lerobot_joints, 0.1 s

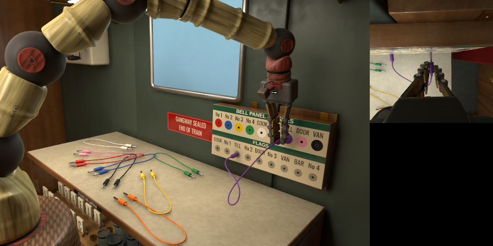R joints 9 30 14 65 6 61 -32, 782 -90 228, 19 7 -98, 34 -94 0, 14. Torso joints 188. Base. Camera 156 -710 486, 43 87 -25, 90 -44 1
{"j1.pos": 8.9, "j2.pos": 29.8, "j3.pos": 13.8, "j4.pos": 65.0, "j5.pos": 6.3, "j6.pos": 61.0, "j7.pos": -31.6, "grip.pos": 10, "t1.pos": 187.7, "forward.pos": 0.0, "left.pos": 0.0, "turn_left.pos": 0.0}

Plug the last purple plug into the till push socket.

{"j1.pos": 8.6, "j2.pos": 31.0, "j3.pos": 13.3, "j4.pos": 63.7, "j5.pos": 6.2, "j6.pos": 61.6, "j7.pos": -31.2, "grip.pos": 0, "t1.pos": 187.7, "forward.pos": 0.1, "left.pos": 0.1, "turn_left.pos": 0.0}
